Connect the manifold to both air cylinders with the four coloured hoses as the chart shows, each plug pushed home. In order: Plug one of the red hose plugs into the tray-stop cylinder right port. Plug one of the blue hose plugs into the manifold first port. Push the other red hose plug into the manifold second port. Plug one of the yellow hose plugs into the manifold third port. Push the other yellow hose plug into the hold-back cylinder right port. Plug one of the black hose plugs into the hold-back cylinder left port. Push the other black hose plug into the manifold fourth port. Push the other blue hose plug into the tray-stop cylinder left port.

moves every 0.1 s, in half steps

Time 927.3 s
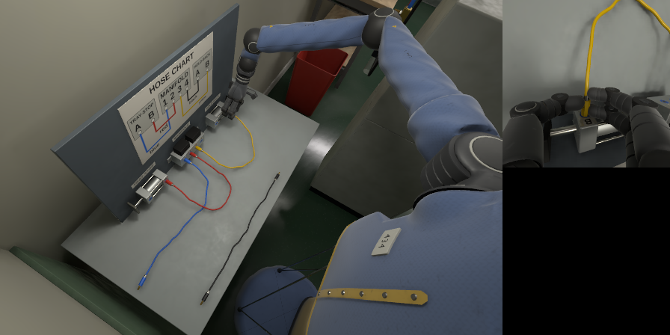C560 R511735454483595474453469418004t500486657i515511661m485514660e622608447

R501496496t500495501i500507499m500505499
R502494497t500492501i500510499m500507499
R510478497t500491502i500510500m500508500
R520462497i500506500
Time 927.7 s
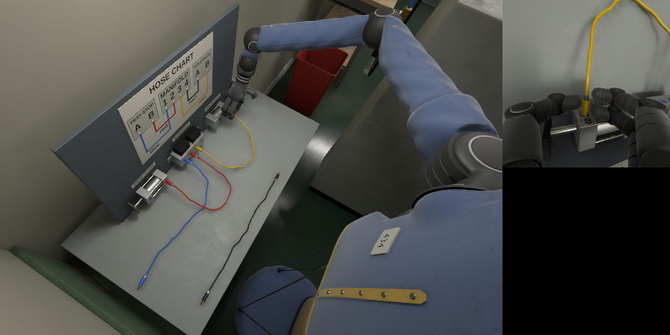C560 R511734454483595474453469418018t500479658i515519660m485520660e623607447

R530452490501504498500t500498500i500502500m500502500
R536456479504510498500
R544470458516518499500t500501500m500499500
R548484439528526499500e578486493
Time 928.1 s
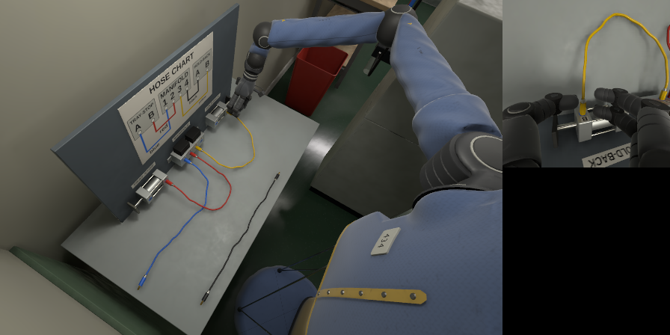C560 R519726450482596481446474420022t500477658i515521660m485522660e635604447

R548494426538534503500e566486492
R542500424544538508500e549496492
R548506419543544510500e536510495
R555508409539550514500e515520496
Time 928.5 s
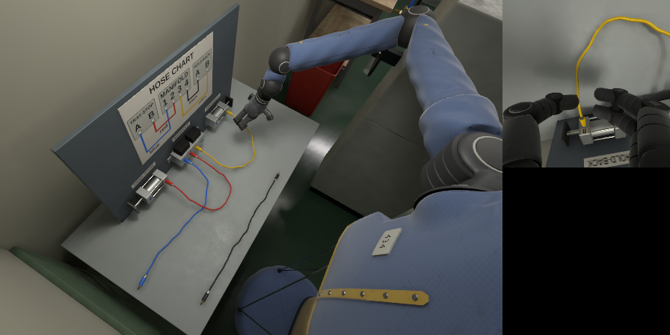C560 R528726436477596516426494433022t500477659i515521660m485521660e646603445

R561506401522558517500e504520498
R565506396500562520500e507514498
R569508394484564518500
R569508394476564515500
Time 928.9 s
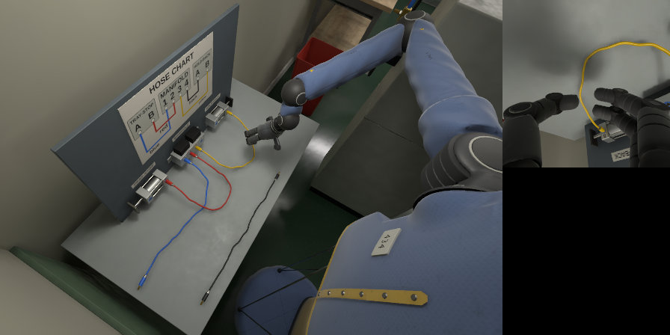C560 R542728415476592532405485471022t500477659i515521660m485521660e647606445

R565504399471562506500
R560506403465560496500
R554508411461554488500
R551510418462548484500e492494501
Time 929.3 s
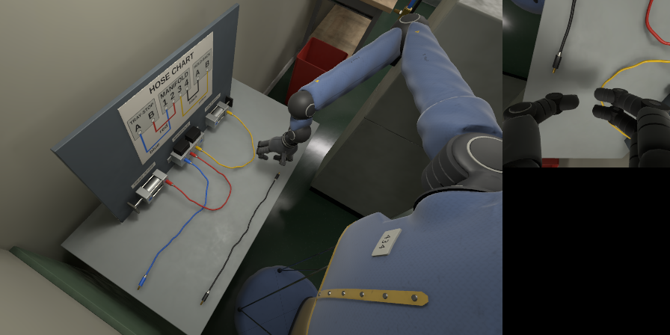C560 R556729394486597518403482518022t500477659i515521660m485521660e645608445

R543518432468538483500e494498501
R532528447476530485500
R522542464482524487500
R514550478487520490500
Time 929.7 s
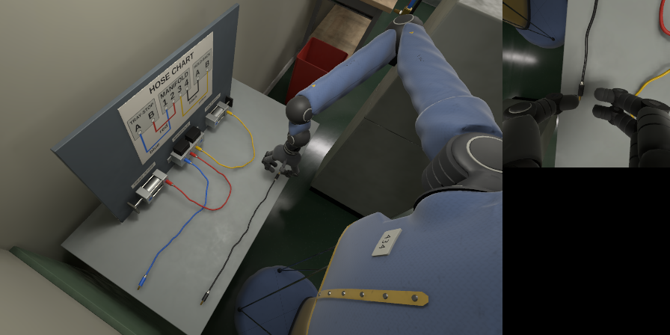C560 R563736383498600503410497543022t500477659i515521660m485521660e641610446

R507550488494514495500
R503544492497508498500
R501528496
R500510497499502502500
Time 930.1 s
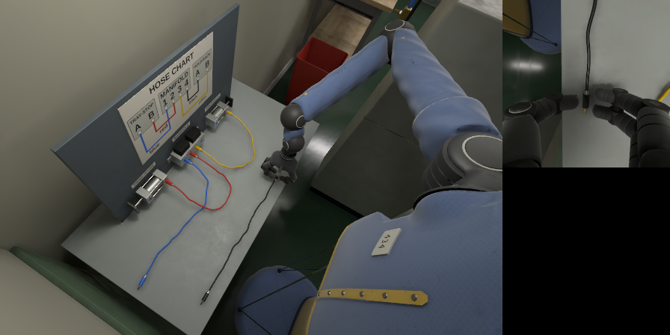C560 R564746381501600500413501549022t500477659i515521660m485521660e638615445

hold
hold
R500506500502500501500
R498516503
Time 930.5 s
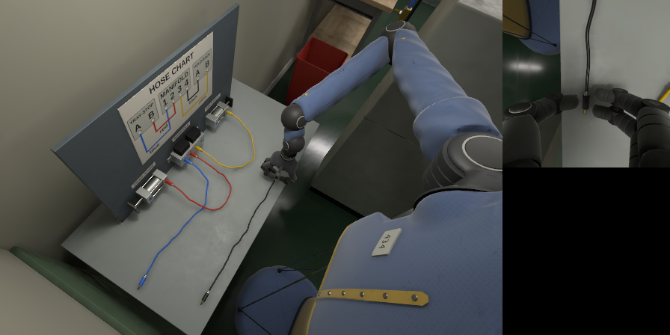C560 R564746381500600499413500550022t500477659i515521660m485521660e639615445

R499520502
R500520500
R501518498
R501514496t500504500i500496500m500496500
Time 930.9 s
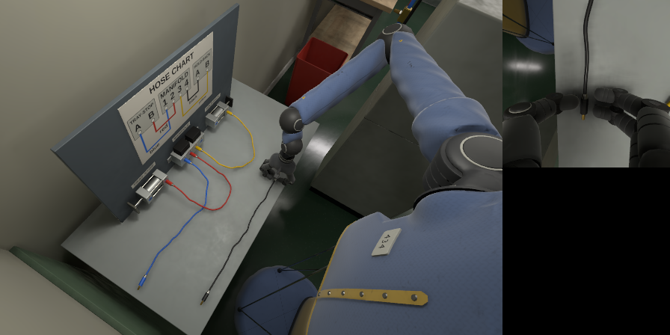C560 R564751382500600500413500550022t500477659i515521660m485521660e638617445

Rt500505500i500495500m500495500
hold
Rt500503500i500495500m500495500
Rt500503500i500495500m500495500
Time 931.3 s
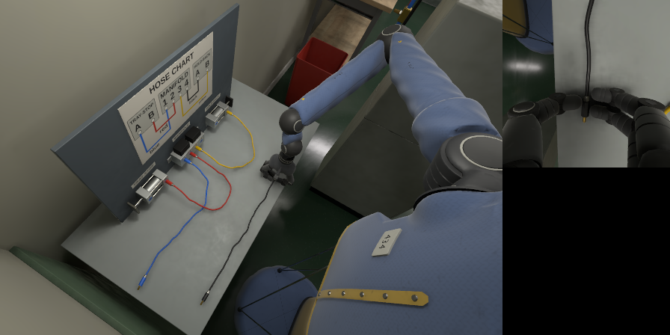C560 R564752382500600500413500550012t500482658i515516660m485516660e638618445

Rt500503500i500495500
Rt500498500i500495500m500501500
R501500498i500495500
Ri500495500
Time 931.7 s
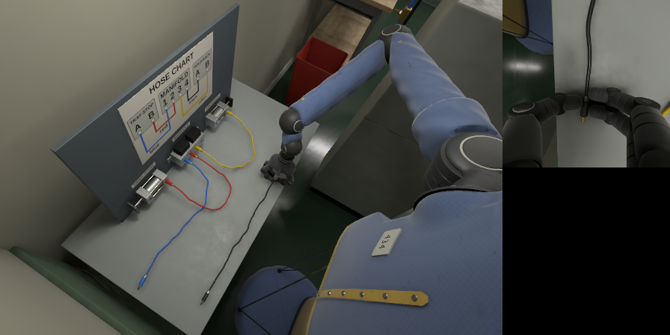C560 R564752382500600500413500550009t500482658i515511660m485515660e638618445

Ri500495500
Ri500495500
Rt500504499i500498499m500498500
Rt500511495i500493496m500493497
